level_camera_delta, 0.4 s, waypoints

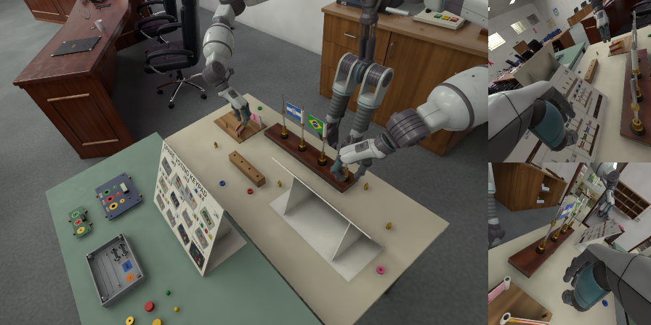R -135 860 1082, 0 100 -2, 68 -1 -73, 16, tips 21 40 153, 34 77 155, 9 76 154. L 251 778 617, -1 100 0, 99 1 -14, 26, tips 21 -35 153, 34 -81 155, 9 -81 154. Base. Camera 1017, -10 73 68, 99 14 0

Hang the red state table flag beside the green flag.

R491545583502468500501t500500500i500499500m500499500 L500500500t500500500i500500500m500500500 B500500500
